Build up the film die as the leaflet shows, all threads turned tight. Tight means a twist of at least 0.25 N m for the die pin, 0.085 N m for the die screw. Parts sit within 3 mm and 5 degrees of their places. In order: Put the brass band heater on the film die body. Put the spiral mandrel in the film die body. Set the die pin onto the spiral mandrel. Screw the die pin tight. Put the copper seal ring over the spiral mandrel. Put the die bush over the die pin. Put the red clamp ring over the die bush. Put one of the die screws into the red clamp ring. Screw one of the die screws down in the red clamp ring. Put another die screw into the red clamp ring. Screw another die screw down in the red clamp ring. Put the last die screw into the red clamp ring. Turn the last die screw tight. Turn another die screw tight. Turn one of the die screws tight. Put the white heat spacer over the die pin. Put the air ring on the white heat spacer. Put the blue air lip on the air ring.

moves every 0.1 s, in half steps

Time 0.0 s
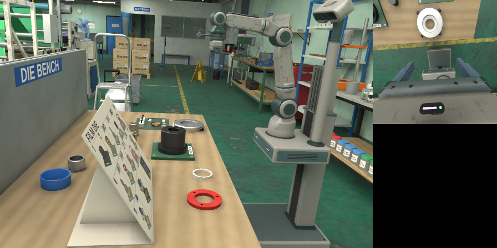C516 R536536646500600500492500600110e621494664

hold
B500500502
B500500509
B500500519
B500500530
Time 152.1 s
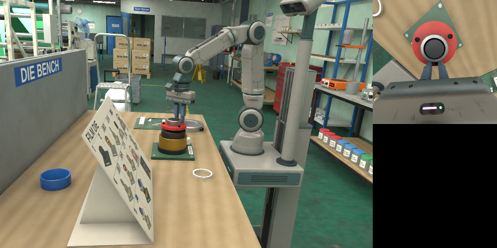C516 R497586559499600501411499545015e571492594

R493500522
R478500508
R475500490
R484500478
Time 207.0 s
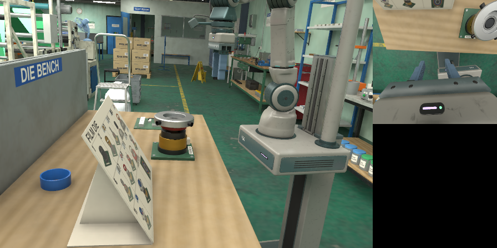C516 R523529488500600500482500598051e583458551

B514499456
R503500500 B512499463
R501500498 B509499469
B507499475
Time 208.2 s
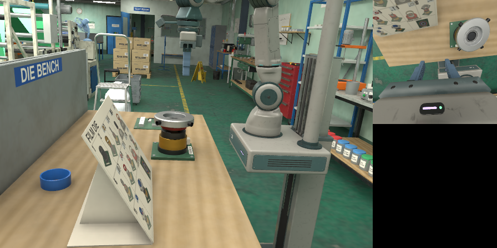C516 R501529500500600500497500600051e570458554

hold
hold
hold
hold
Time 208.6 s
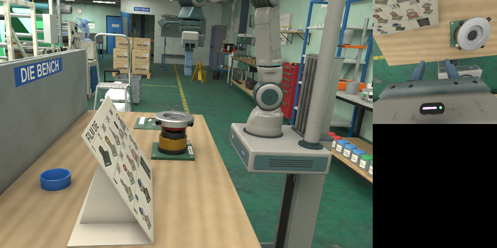C516 R502529500500600500496500600051e570458554

hold
hold
hold
hold
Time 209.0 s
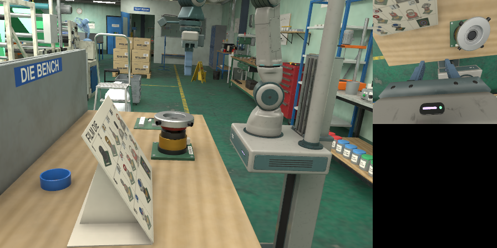C516 R502529500500600500497500600051e570458554

R488504519500504497540 B500500500
R475508539499512494540
R456516560499520489540
R443524570499528484527
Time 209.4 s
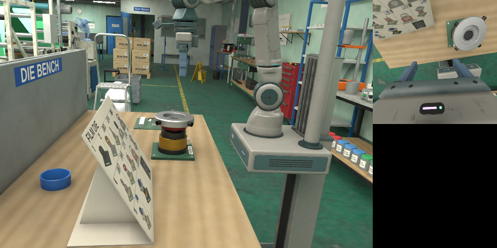C516 R497531507504600499504500600092e567458555

R432536571498534480500
R425544564496540479500
R422548551494544478500
R418554540493546477500
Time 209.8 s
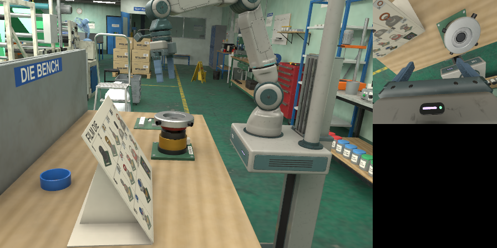C516 R482539520518598494532500595110e549464561

R417558529488550476500
R414562519486552476500
R414562509483554476500
R413566498482554478500e411574530
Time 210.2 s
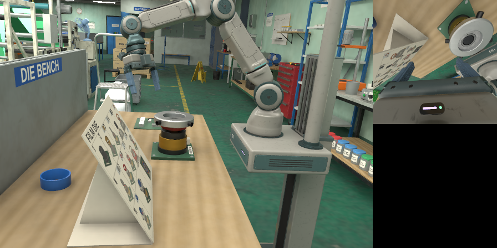C516 R465552524530592476564500577110e528477566

R413566488479554481500
R414566481475556483500
R414566471473556486500
R413566465473556489500
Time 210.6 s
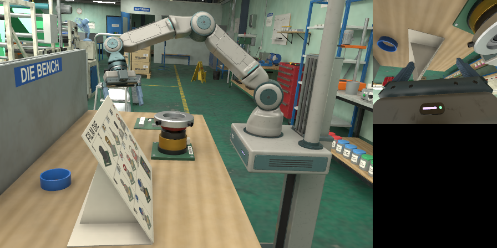C516 R447566521527582450589499546110e512492571

R413566455473554492500
R415564449474552495500
R419562442474548498500
R422560437474546500500
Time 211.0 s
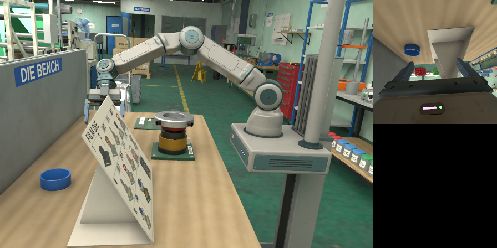C516 R429580511509570429599499511110e503506573

R428558429476544502500
R434556426479540504500
R444548429484532505500
R455540434486524505500
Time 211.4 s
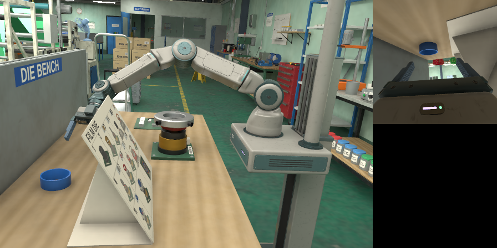C516 R416592497487559420599500484110e497519571

R465532440492516504500
R473528444495510504500
R477526444
R481526447
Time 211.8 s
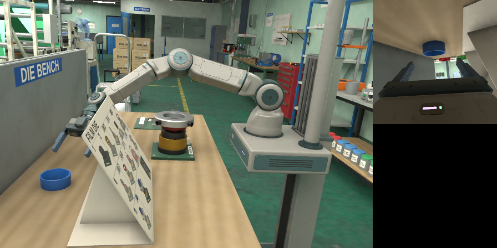C516 R409599485480554419597500476110e494528564

R484522452
R488516460
R494508478
R499502492
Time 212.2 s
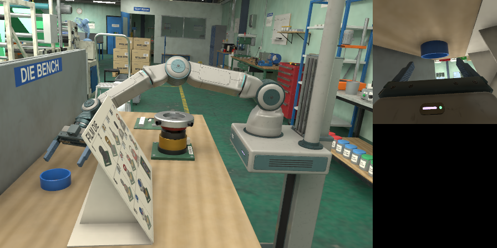C516 R407603477480555419597501476110e492534556

hold
hold
R497508488
R493518477
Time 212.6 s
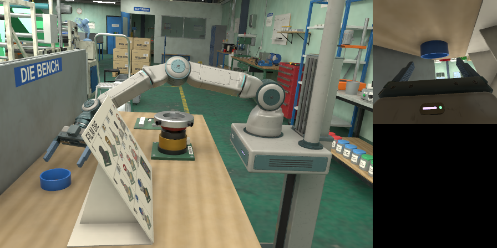C516 R407603476479554419597501476110e492535556

R490528464
R489530461
R491526465
R494520472
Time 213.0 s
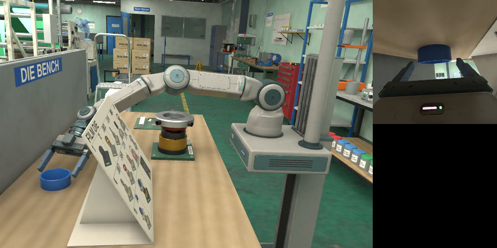C516 R405609469480555419597501476110e492543548

R497510485
hold
hold
R500500500500500500460
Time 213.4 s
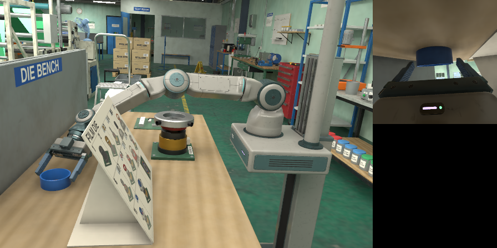C516 R404610467479554419597501476110e492545546

R500500500500500500460
R500500500500500500460
R500500500500500500490
R500500500500500500490
R500500500500500500490
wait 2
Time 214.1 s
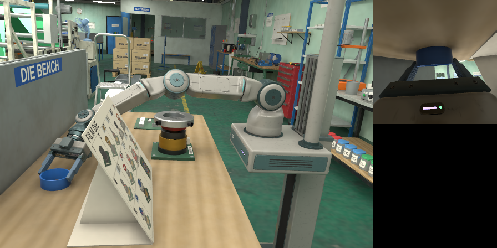C516 R404610466479554419597501476088e492545546

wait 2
R501486508
R502470520
R505456539
R511454554e505446559
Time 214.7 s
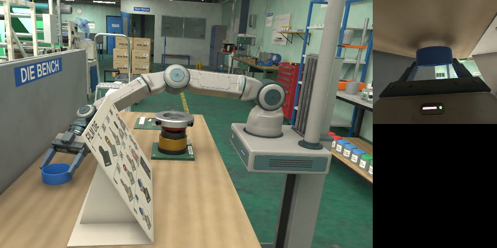C516 R405605470479555419597501476088e492540550

R516454561e507444566
R522452563e511440564
R528448568500496500500e518436562
R538444575500494500500e526430568
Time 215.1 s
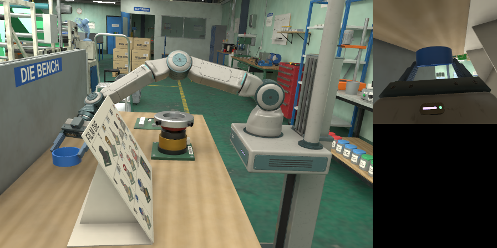C516 R409596483480555419597501476088e494527564

R547442582500494500500e532426570
R555440583498494499500
R561442581498494499500
R568446578500492500500
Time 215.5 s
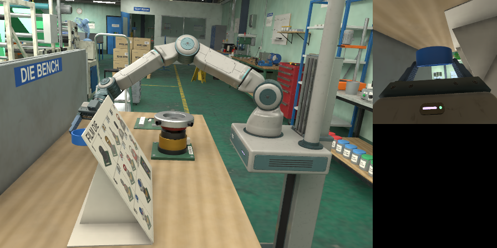C516 R419584501483554418598501480088e502512579

R574448578500492500500
R576450575500492500500
R580454573500492500500
R583456569500490500500
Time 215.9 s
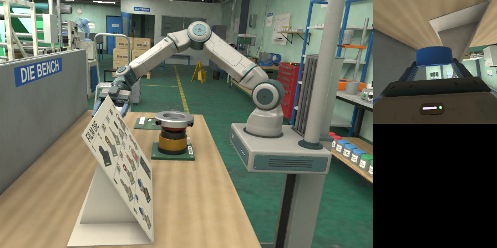C516 R435574516487554417599501485088e514497591

R587460568498490499500
R590462567498492499500
R594466565498492499500e577450535
R596470562500492500500e578452530
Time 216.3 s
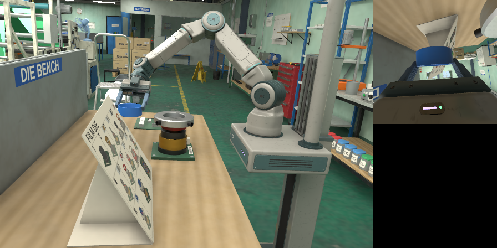C516 R453566530491554416599501490088e530486598

R600476557500494500500e580454521
R602482554500494500500e579456513
R605492551500494497500
R604500545
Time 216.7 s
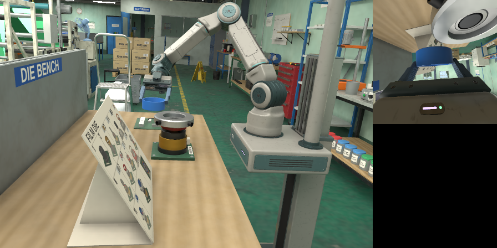C516 R474563542494554416600501494088e546477602

R595514534500496500500
R583524524
R551530512
R524528506
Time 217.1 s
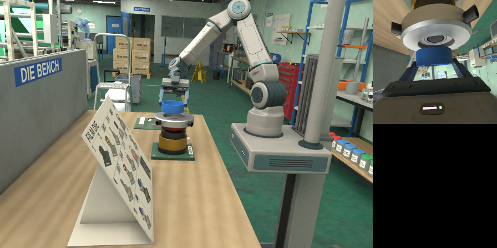C516 R491567547495554416600501495088e555472602

R506518502
hold
hold
hold
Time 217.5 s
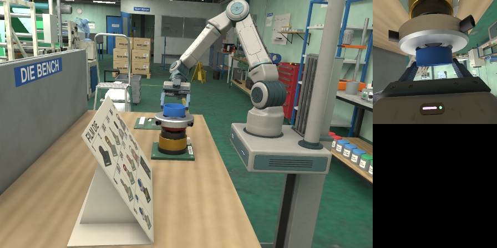C516 R492569547496554416600500496088e555474603

R500500500
R501502498
R501508498
R501512498
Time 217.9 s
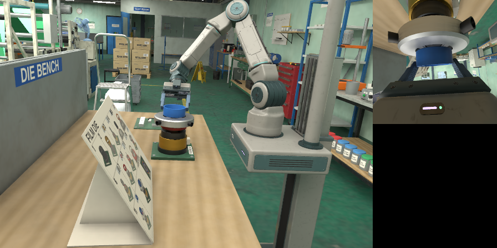C516 R492570547496554416600501495088e554474603

R502518501
R502518501
R500516500e494514518
R500512500500502500500e496512515
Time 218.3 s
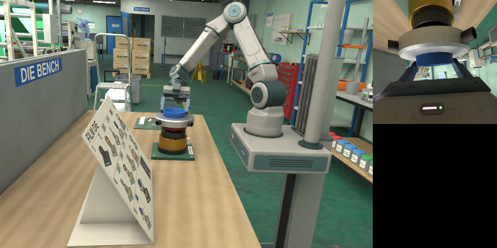C516 R492574547496554416600500496088e552476606

R500508500
R500502500
hold
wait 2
R500500500500500500518
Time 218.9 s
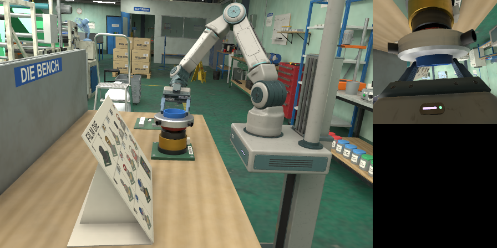C516 R492575547495554416600500495088e552477607

hold
hold
hold
R500498500
R501482508
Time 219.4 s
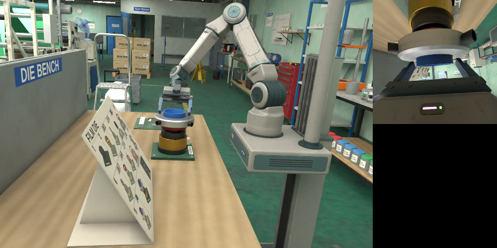C516 R492574547496554416600500495106e552477607

R501464521
R503442535
R503430548
R503426555
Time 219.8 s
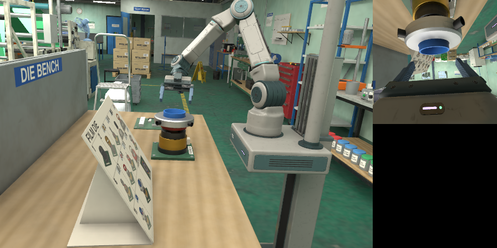C516 R493562555495554416600500495106e559471602

R504430554
R503444545
R503462532
R501482516
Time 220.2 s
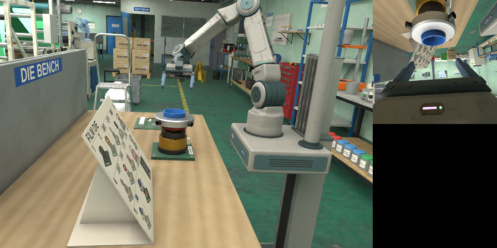C516 R493551564495554416600500495106e564467597

R499494504
hold
R500500500
hold
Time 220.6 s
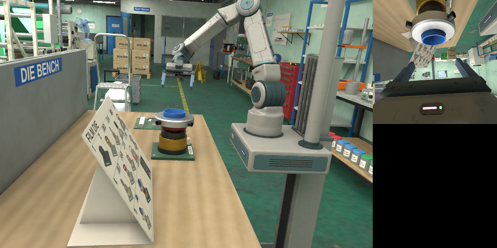C516 R493551564495554416600500495106e565467597

hold
hold
hold
hold
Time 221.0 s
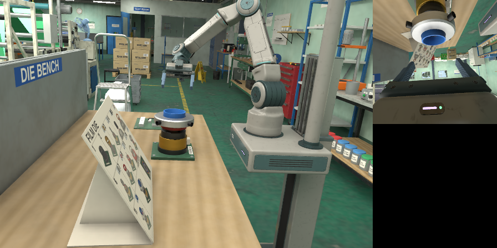C516 R493551564495554416600500495106e565467597

done
